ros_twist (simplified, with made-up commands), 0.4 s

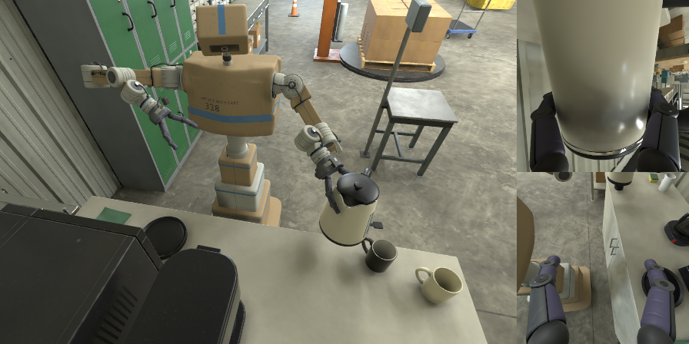R 333 -92 1187, 12 76 -64, 99 -13 3, 126, tips 0 -74 146, 0 74 147. L 513 528 1168, 63 67 -39, -73 68 0, 120, tips 0 67 147, 0 -69 147. Camera 1060 368 1780, -69 -17 -70, -21 98 -2

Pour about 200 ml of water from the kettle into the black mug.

right_twist: {linear: {x: 0.000, y: 0.000, z: 0.000}, angular: {x: 0.00, y: 0.00, z: 0.00}}
right_gripper: {position: 0.126}
right_thumb: {thumb_x: 0.000, thumb_y: 0.000, thumb_z: 0.000}
right_index: {index_x: 0.000, index_y: 0.000, index_z: 0.000}
left_twist: {linear: {x: -0.084, y: 0.205, z: 0.022}, angular: {x: 0.09, y: 0.14, z: -0.25}}
left_gripper: {position: 0.105}
left_thumb: {thumb_x: 0.000, thumb_y: 0.000, thumb_z: 0.000}
left_index: {index_x: 0.000, index_y: 0.000, index_z: 0.000}
